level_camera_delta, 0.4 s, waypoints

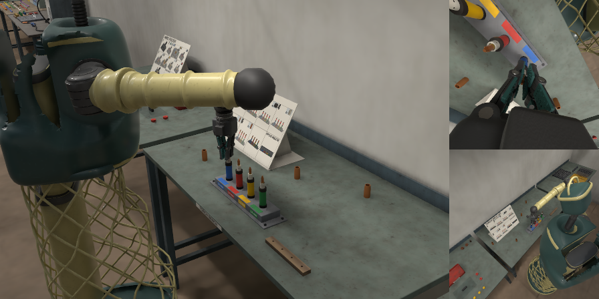R -35 803 1662, 0 100 0, -88 0 48, 8. Base. Camera 957, -2 43 90, 100 5 0

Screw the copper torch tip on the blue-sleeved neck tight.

R496500504500561500492 B500500500
